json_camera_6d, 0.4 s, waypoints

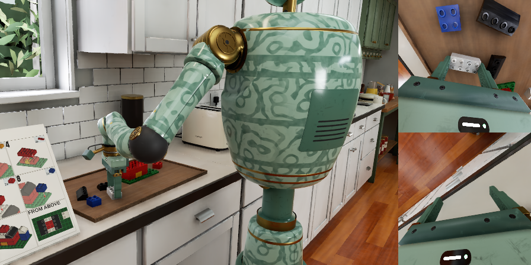R 352 34 1666, -4 97 22, -86 8 -50, 110. L -272 184 1130, -4 97 23, -49 -21 84, 62. Base. Camera 1374, 4 -97 -22
{"right": {"position": [0.352, 0.034, 1.666], "rotation": [0.502, 0.208, -0.839, -0.864, 0.081, -0.497], "gripper": 0.110}, "left": {"position": [-0.272, 0.184, 1.130], "rotation": [-0.870, 0.081, -0.486, -0.492, -0.214, 0.844], "gripper": 0.062}, "base": [0.000, 0.000, 0.000]}

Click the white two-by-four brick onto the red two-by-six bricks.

{"right": {"position": [0.352, 0.034, 1.665], "rotation": [0.502, 0.208, -0.839, -0.864, 0.081, -0.497], "gripper": 0.110}, "left": {"position": [-0.266, 0.135, 1.146], "rotation": [-0.875, 0.082, -0.477, -0.483, -0.214, 0.849], "gripper": 0.052}, "base": [0.000, 0.000, 0.000]}
